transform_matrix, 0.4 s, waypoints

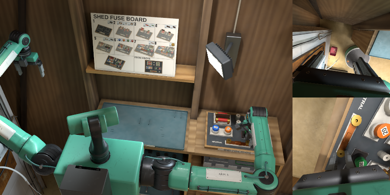R 439 -661 54, 1 0 -100, 84 54 0, 22. L 499 477 342, 0 0 -100, 0 -100 0, 110. Base. Camera -673 -312 1387, 71 12 -69, 15 -99 -2
right matrix: -0.536 0.844 0.006 0.439 0.844 0.536 -0.002 -0.661 -0.005 0.004 -1.000 0.054; gripper: 0.022
left matrix: 1.000 0.000 -0.002 0.499 0.000 -1.000 -0.001 0.477 -0.002 0.001 -1.000 0.342; gripper: 0.110
base: 0.000 0.000 0.000

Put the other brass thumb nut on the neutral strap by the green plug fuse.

right matrix: 0.373 0.928 0.001 0.433 0.928 -0.373 0.000 -0.662 0.000 0.001 -1.000 0.050; gripper: 0.000
